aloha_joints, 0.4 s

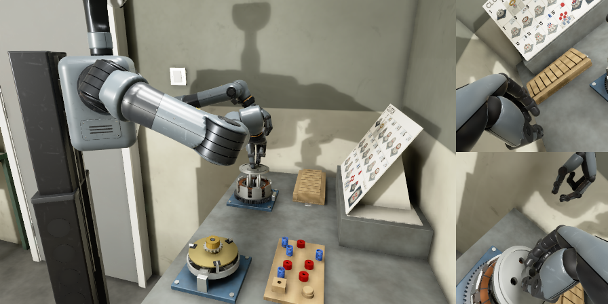R joints 56 43 -69 110 54 -52 21, 527 48 146, 0 0 -100, 51 86 0, 14, tips 16 33 123, 25 63 124, 6 64 124, -14 43 56. L joints 29 53 -23 104 59 -68 4, 626 255 204, 0 1 -100, -86 51 0, 13, tips 17 -32 124, 25 -62 124, 6 -61 124, -13 -40 66. Torso joints 715. Base. Camera 193 -963 524, 22 93 -30, 97 -23 -1
[0.505, 0.933, -0.395, 1.814, 1.036, -1.195, 0.066, 0.13, 0.017, -0.032, 0.124, 0.025, -0.062, 0.124, 0.006, -0.061, 0.124, -0.013, -0.040, 0.066, 0.973, 0.747, -1.209, 1.918, 0.944, -0.903, 0.370, 0.15, 0.016, 0.033, 0.123, 0.025, 0.063, 0.124, 0.006, 0.064, 0.124, -0.014, 0.043, 0.056, 0.715, 0.000, 0.000, 0.000]

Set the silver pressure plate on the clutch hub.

[0.505, 0.933, -0.395, 1.815, 1.036, -1.195, 0.066, 0.13, 0.017, -0.032, 0.124, 0.025, -0.062, 0.124, 0.006, -0.061, 0.124, -0.013, -0.040, 0.066, 0.965, 0.749, -1.208, 1.921, 0.929, -0.900, 0.381, 0.00, 0.020, 0.052, 0.116, 0.024, 0.053, 0.121, 0.006, 0.053, 0.120, -0.013, 0.043, 0.056, 0.715, 0.000, 0.000, 0.000]
